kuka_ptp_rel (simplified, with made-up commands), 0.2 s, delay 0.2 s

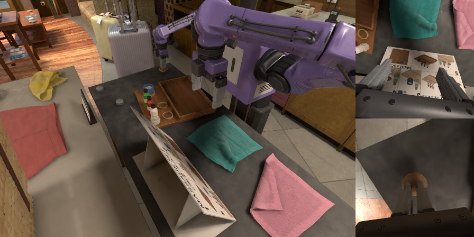R joints 85 143 77 137 -73 -91 28, 174 -505 52, 0 -1 -100, 13 99 0, 14. L joints 153 55 60 124 93 114 -157, 350 190 323, 0 0 -100, 0 100 0, 94. Torso joints 738. Base. Camera 652 572 673, -34 -65 -68, -87 49 -2

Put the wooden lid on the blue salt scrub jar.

R: PTP_REL {A1 -1.89, A2 -7.38, A3 5.59, A4 1.90, A5 3.67, A6 -2.51, A7 10.28}
R: GRIP(10.1)
L: PTP_REL {A1 0.10, A2 0.14, A3 -0.01, A4 0.12, A5 -0.03, A6 0.06, A7 -0.01}
